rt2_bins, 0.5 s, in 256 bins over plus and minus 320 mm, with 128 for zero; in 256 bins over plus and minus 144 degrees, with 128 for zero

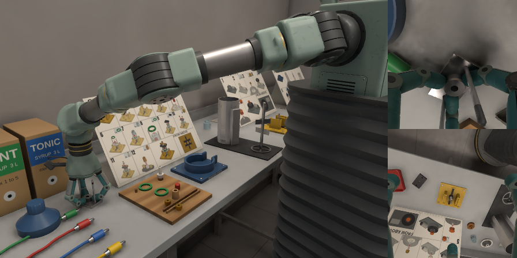R 394 -380 372, 0 0 -100, 0 100 0, 142, tips 0 -82 147, 71 41 147, -71 41 147. L 408 668 8, 0 0 -100, 100 -1 0, 24, tips 0 23 132, 16 -9 132, -16 -10 132. Base. Camera -347 821 458, 78 -54 -32, -57 -82 -1

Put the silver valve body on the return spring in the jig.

0 128 128 128 128 128 128 0 128 128 128 128 128 128 128 128 128 128 128 140 128 128 128 239 128 128 128 128 128 128 128 128 128 128 128 128
